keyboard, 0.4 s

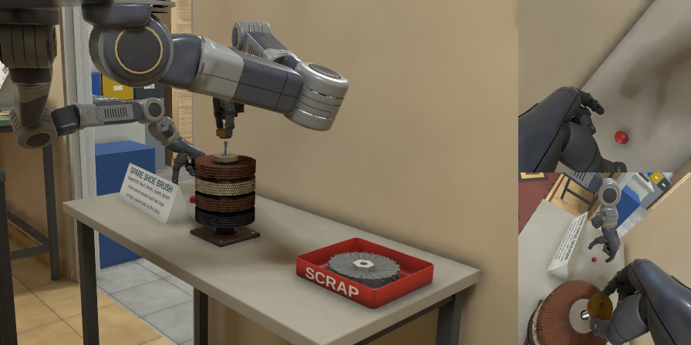R -74 221 1319, 0 100 1, -40 0 92, 19, tips 15 24 125, 15 69 125, 7 45 62, -10 43 56, -22 42 51. L -178 421 1588, 0 100 0, -93 0 -37, 52, tips 15 -1 124, 15 -92 125, 6 -43 75, -10 -40 66, -21 -40 59. Base. Camera 473, 0 23 97, 100 -2 0

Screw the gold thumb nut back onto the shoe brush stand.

R> d2 f3 s2 x15 L> f1 w1
